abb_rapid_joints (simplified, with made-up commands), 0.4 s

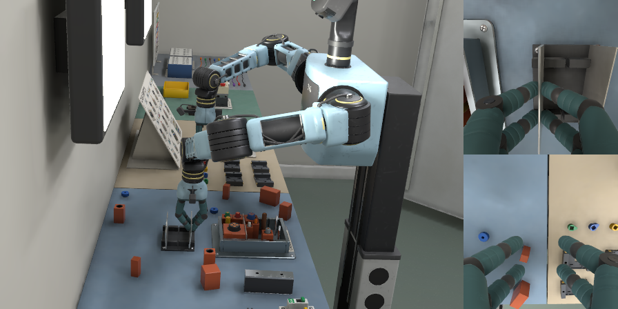R joints 110 80 -122 124 -94 78 -47, 380 -322 1051, 0 0 -100, 0 -100 0, 37, tips 19 -27 131, 19 27 131, -19 27 131, -19 -27 131. L joints 83 13 -113 90 -98 66 80, 416 3 936, 0 0 -100, 100 0 0, 0, tips 18 6 130, 19 -7 131, -19 -7 130, -19 6 130. Torso joints 841. Base. Camera 436 1490 1722, -8 -93 -36, -100 6 6
T_ROB_R: MoveAbsJ [109.7,80.4,-121.8,123.9,-94.4,78.0,-46.7], v10, fine, tool0;
T_ROB_R: g_MoveTo 37.4;
T_ROB_R: Set_thumb [18.7,-26.7,130.6];
T_ROB_R: Set_index [18.6,26.9,130.9];
T_ROB_R: Set_middle [-18.6,26.6,131.2];
T_ROB_R: Set_ring [-18.6,-26.8,131.0];
T_ROB_L: MoveAbsJ [82.8,12.8,-112.5,90.2,-97.9,66.2,80.4], v10, fine, tool0;
T_ROB_L: g_MoveTo 0.0;
T_ROB_L: Set_thumb [18.4,5.7,130.4];
T_ROB_L: Set_index [18.6,-7.0,131.1];
T_ROB_L: Set_middle [-18.6,-7.2,130.4];
T_ROB_L: Set_ring [-18.6,5.7,130.5];
Set_torso [841.0];
Set_base [0.0,0.0,0.0];

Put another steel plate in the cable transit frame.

T_ROB_R: MoveAbsJ [109.6,80.4,-121.9,124.0,-94.4,77.9,-46.6], v10, fine, tool0;
T_ROB_R: g_MoveTo 37.0;
T_ROB_R: Set_thumb [18.7,-26.9,130.6];
T_ROB_R: Set_index [18.6,27.0,131.0];
T_ROB_R: Set_middle [-18.6,25.9,130.6];
T_ROB_R: Set_ring [-18.6,-27.0,130.4];
T_ROB_L: MoveAbsJ [90.8,16.5,-109.3,102.6,-93.6,71.4,86.4], v200, fine, tool0;
T_ROB_L: g_MoveTo 0.5;
T_ROB_L: Set_thumb [18.4,-14.0,119.1];
T_ROB_L: Set_index [18.6,23.6,111.4];
T_ROB_L: Set_middle [-18.6,20.5,112.3];
T_ROB_L: Set_ring [-18.6,-22.8,111.3];
